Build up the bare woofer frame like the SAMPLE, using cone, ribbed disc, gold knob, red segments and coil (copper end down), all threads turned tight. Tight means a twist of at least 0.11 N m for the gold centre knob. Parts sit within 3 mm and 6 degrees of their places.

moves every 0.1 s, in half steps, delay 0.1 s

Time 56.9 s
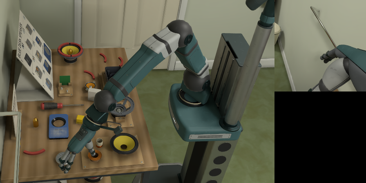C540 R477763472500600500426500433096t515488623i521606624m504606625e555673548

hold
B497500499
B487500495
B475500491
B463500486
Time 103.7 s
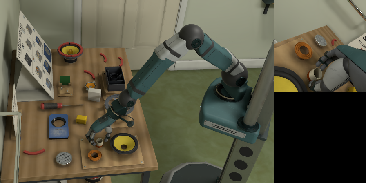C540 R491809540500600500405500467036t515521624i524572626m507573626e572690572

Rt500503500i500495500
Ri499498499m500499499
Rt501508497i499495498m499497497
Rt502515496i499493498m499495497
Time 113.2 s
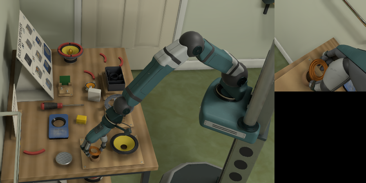C540 R488802521500600500409500458039t515521624i524577625m506572624e573690566

R514424541500506500500t501503500i500497500m500501501
R525450572500510500500t501502500m500502501
R532482600501514498500t501501499i500498500m500502500
R535498612501518498500m500502500
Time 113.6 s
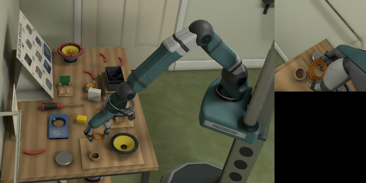C540 R491790530499600500408499462040t515520625i524577625m506572625e580682571

R536500614500518500500t501501500i500499500m500502500
R538500615501520498500t501501500
R537502616501520498500
R535502618501522498500t500501500
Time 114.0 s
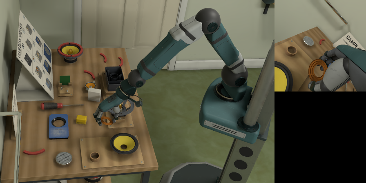C540 R499789553499600500403499475042t515518624i524577625m506574625e586675581

R535500618501522498500
R535500618501524498500
R533504611500524500500t500501500
R526516588500518500500
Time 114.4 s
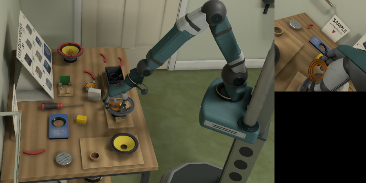C540 R506789577500600500400500491043t515518624i524577625m506575625e592670589

R516526558503510500500
R507522530501504498500t500501500
hold
hold
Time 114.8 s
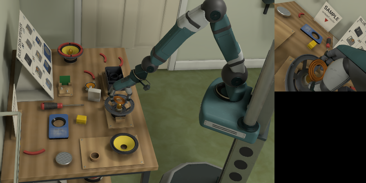C540 R510793590500600500400500500043t515518624i524577625m506575625e592670593

R500500503500500500500
R499500502
hold
R499500502
R499500502
hold
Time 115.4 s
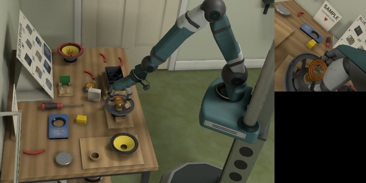C540 R510794590500600500400500501043t515518625i524577625m506575625e592670594

hold
R499488494500498500500
R495478484500496500500
R488482460500492500500
R479492439500486500500
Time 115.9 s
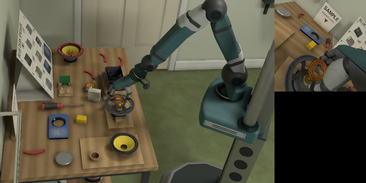C540 R510791589500600500400500499043t515518625i524577625m506575625e593669593

R474500425500484500500
R473500416499482502500
R473500414499482502500
R473500414500484500500
